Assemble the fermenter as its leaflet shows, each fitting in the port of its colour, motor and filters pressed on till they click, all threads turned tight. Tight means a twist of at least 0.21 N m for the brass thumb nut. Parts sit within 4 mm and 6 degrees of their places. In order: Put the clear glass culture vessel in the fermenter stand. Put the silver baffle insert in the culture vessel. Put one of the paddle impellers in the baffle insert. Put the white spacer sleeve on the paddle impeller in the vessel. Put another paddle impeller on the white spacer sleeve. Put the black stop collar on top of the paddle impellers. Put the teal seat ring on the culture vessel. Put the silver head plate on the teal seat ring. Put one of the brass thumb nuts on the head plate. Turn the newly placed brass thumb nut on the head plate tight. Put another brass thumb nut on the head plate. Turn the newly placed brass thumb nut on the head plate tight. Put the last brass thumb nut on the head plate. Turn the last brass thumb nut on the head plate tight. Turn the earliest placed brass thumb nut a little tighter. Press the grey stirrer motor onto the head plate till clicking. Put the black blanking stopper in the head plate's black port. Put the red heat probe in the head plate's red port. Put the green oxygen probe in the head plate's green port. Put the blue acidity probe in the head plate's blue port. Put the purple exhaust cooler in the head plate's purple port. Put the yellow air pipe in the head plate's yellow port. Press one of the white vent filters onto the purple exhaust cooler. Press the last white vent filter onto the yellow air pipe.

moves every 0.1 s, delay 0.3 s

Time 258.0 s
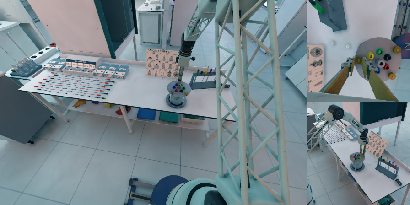C551 R559667454500600499481499402028e558504366

R500500500500525500500
R500500500500516500500
R500500500500511500500
R500500500500510500500
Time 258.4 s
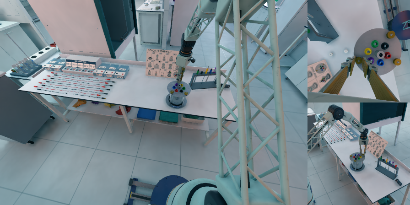C551 R559667454500600499440499420029e558504366

R500500500500511500500
R500500500500512500500
R500500500500519500500
R500500500500528500500
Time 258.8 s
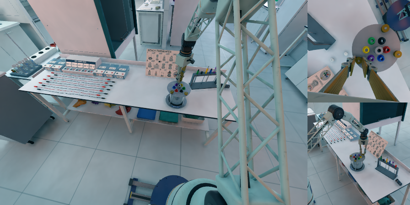C551 R559667454500600499427499432027e558504366

R500500500500533500500
R500500500500532500500
R500500501500521500500
hold
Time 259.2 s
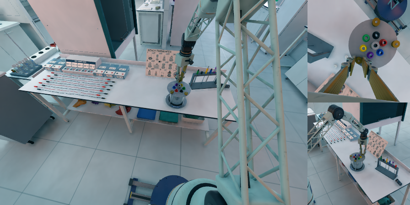C551 R559667454500600499410499457029e558504366

R500500500
hold
R500500500500497500510
R500499500500483500509
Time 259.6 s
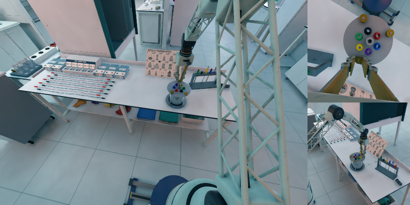C551 R559667454500600499402499480029e558504366

R500498500500467500500
R500498500500459500500
R500498500500457500500
R500498500500457500500
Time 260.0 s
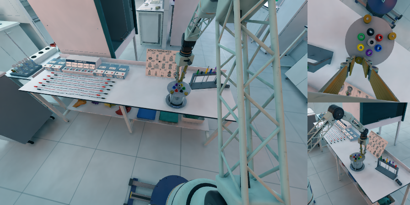C551 R559666454500600499406499465038e558504366

R500498500500457500500
R500499500500458500500
R500499500500458500500
R500499500500458500500
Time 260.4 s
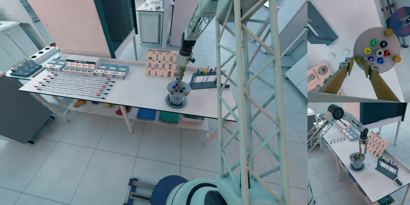C551 R559665454500600499444500417038e558504366

R500500500500458500500
R500501500500458500500
R500500500500458500500
R500500500500458500500
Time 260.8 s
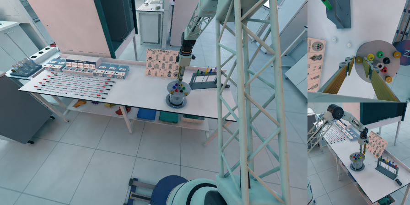C551 R559665454500600500503500400038e558503365

R500502500500458500500
R500502500500458500500
R500502500500458500500
R500502500500457500500
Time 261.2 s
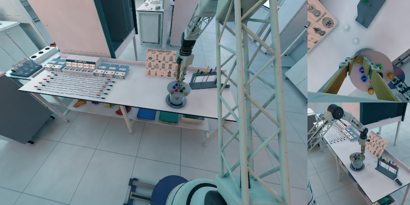C551 R559665454501600500560500420038e558503365

R500502500500457500500
R500502500500460499474
R500501500500484499500
R500500500500514500500
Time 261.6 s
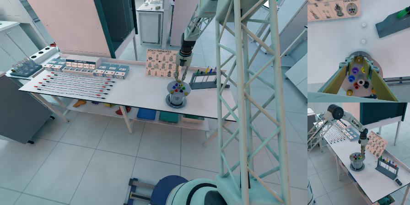C551 R559666454500600500596500471038e558503365

R501500500500532500500
R500500500500535500500
R500500500500526500500
hold
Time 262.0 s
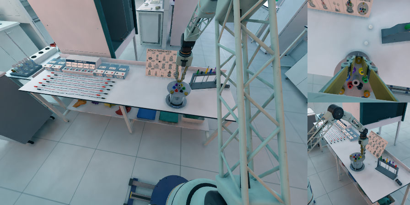C551 R559667454501600500598499480028e557504366

hold
hold
R500500500500515500500
R500500500500528500500
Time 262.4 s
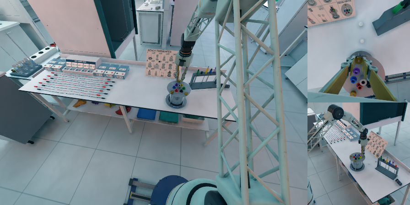C551 R559667454501600500588499453029e558504366

R500500500500535500500
R500500500500534500500
R500500500500534500500
R500500500500534500500
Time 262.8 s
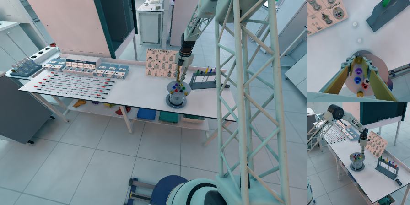C551 R559667454501600500573500432028e558504366

R500500500500494500500
hold
hold
hold
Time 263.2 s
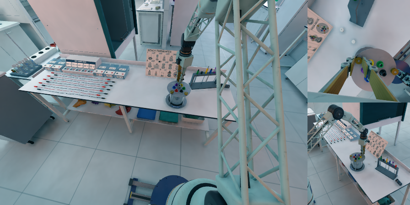C551 R559667454501600500537499407029e558504366

hold
R500500500500515500500
R500500500500528500500
R500500500500535500500
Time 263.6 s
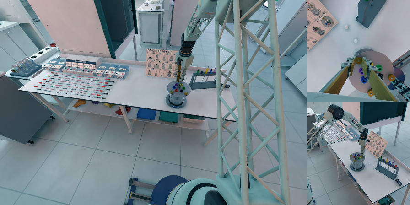C551 R559667454501600500555500417027e558504366

R500500500500534500500
R500500500500526500500
R500500500500517500500
R500500500500512500500
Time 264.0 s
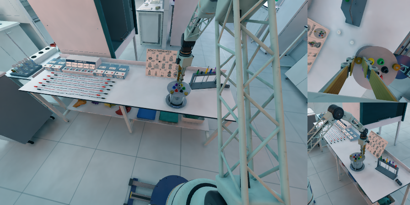C551 R559667454501600500521500402029e558504366

R500500500500511500500
R500500500500511500500
R500500500500512500500
R500500500500521500500
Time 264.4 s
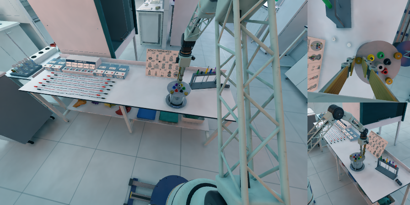C551 R559667454501600499495499400027e558504366

R500500500500529500500
R500500500500497500500
hold
hold
